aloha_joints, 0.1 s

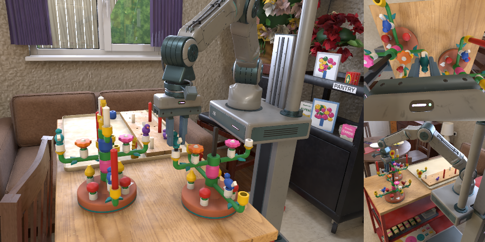R joints -51 46 -14 72 11 63 121, 520 422 211, 0 0 -100, 100 8 0, 22. Torso joints 589. Base. Camera 741 1062 493, -33 -89 -32, -94 33 4
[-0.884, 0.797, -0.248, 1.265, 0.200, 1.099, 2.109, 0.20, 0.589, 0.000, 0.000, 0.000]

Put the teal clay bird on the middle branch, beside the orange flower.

[-0.884, 0.804, -0.247, 1.269, 0.201, 1.088, 2.109, 0.00, 0.590, 0.000, 0.000, 0.000]
